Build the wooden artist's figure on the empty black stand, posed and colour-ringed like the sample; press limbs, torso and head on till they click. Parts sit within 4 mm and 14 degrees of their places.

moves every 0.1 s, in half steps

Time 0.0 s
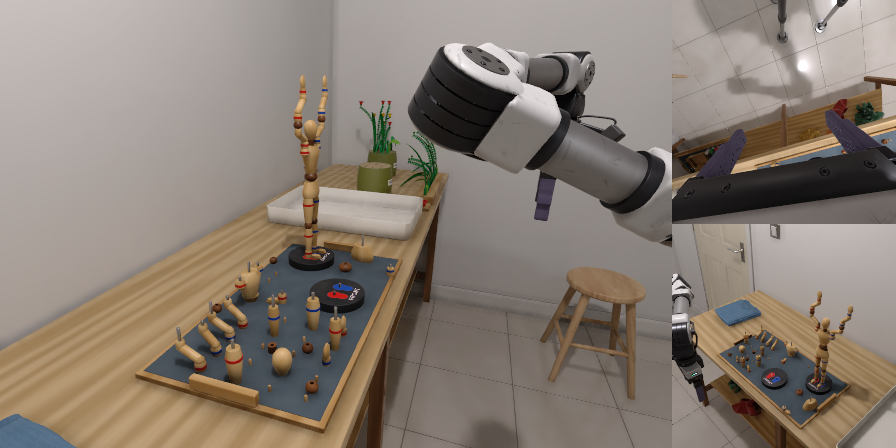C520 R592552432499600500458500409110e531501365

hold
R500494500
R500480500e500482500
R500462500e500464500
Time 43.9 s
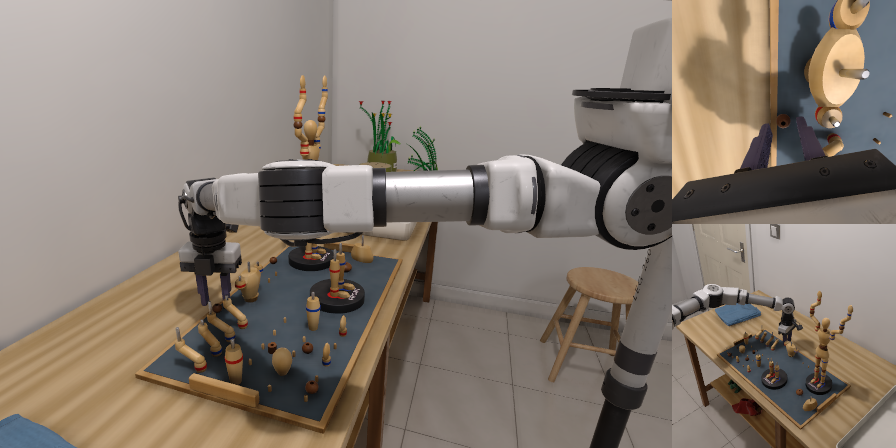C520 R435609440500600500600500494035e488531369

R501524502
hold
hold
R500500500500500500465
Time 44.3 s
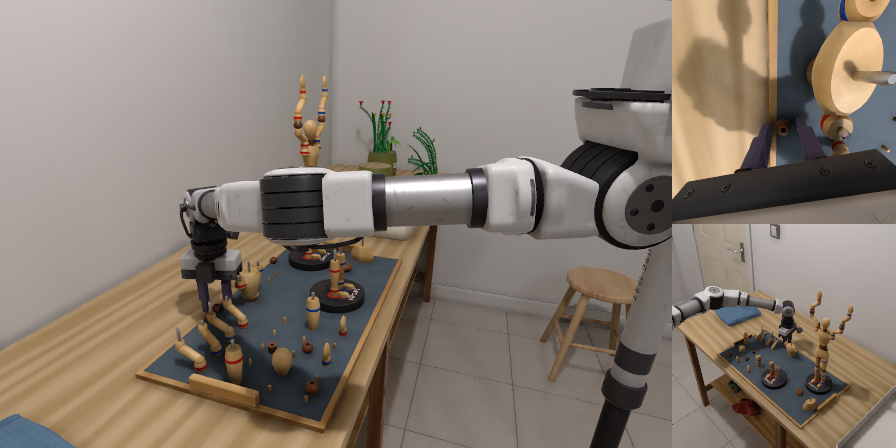C520 R435612441500600500600500494035e488532370

hold
hold
hold
hold
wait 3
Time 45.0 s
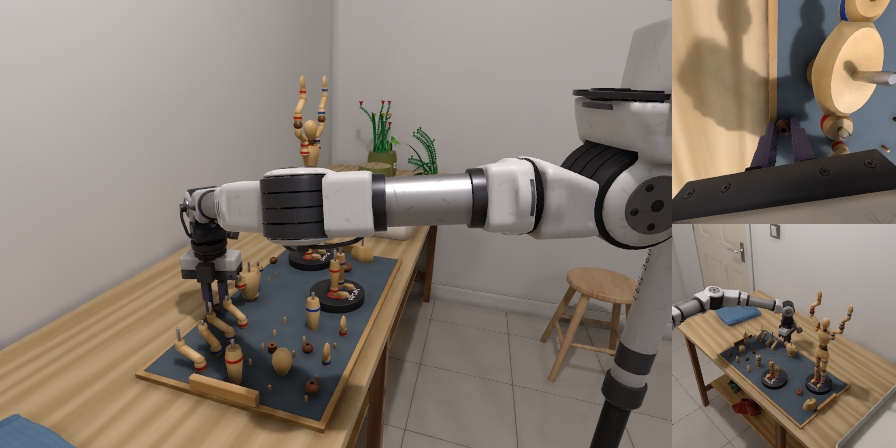C520 R435612441500600500600500494019e488532370

R500484500
R499464498500502500500
R498438494500506500500
R503422489500514500500
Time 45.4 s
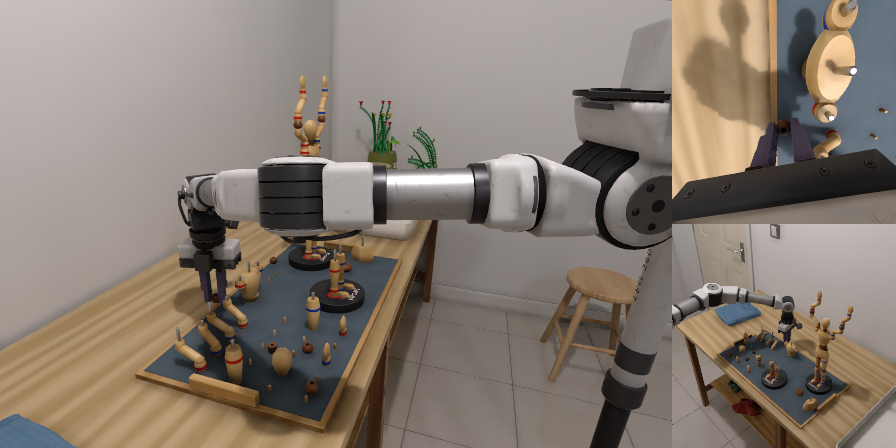C520 R435603440500600500600500491019e487529368

R522410489500524500500
R548406492500532500500
R576414505502536499500
R596426515502538499500
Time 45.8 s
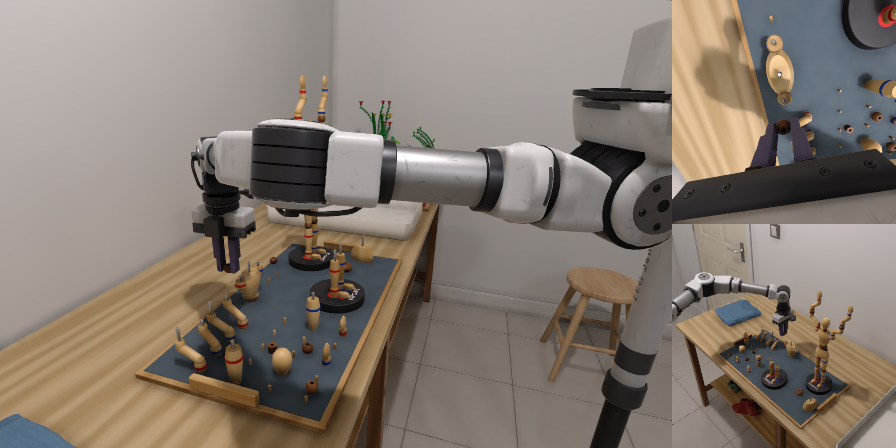C520 R444588439499600500596501473019e487518360

R612442525501540498500
R617454528499540498500
R620464531499540498500
R622470531500538500500
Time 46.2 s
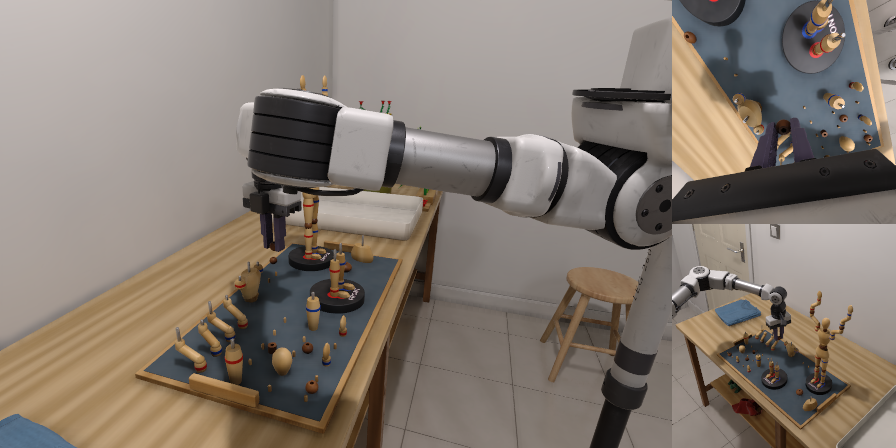C520 R466578445500600501585500447019e488511357

R624478530502536499500
R623484526501534498500
R606490521501528498500
R586498514499522498500
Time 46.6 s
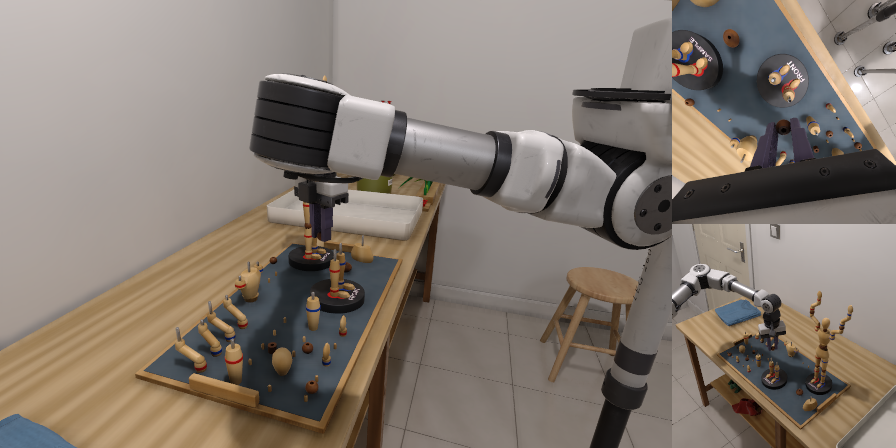C520 R492574450500600501569501428019e489507359

R553514509499512498500
R525526505499506498500
R504522501500502500500
hold
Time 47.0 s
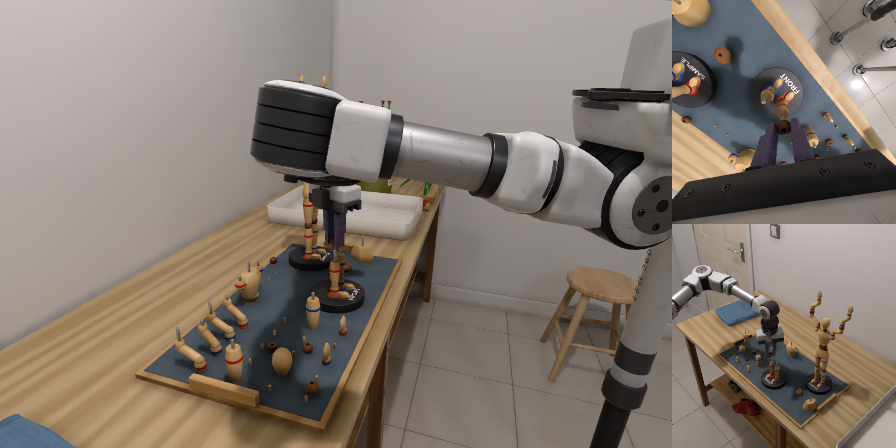C520 R497578451501600501566500425019e489509361

R500500500
hold
hold
R501502502
R499506502498500501500
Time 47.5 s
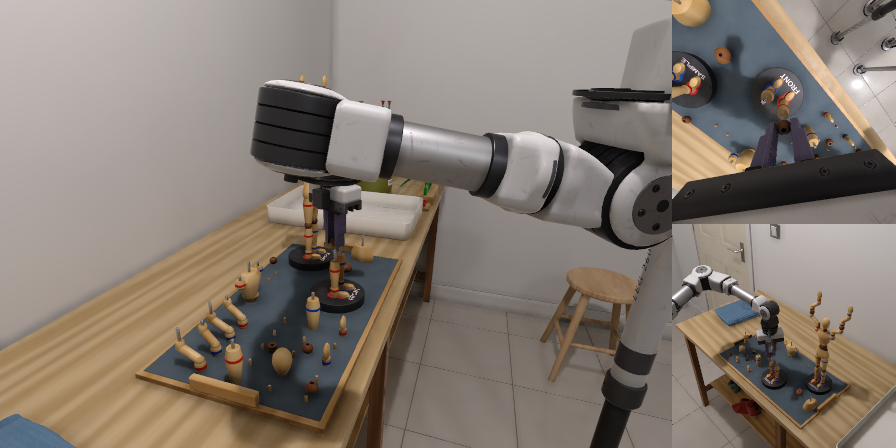C520 R497578451501600501566500425019e489509361

R499510502
R499512502498500501500
R500514500
R500512500
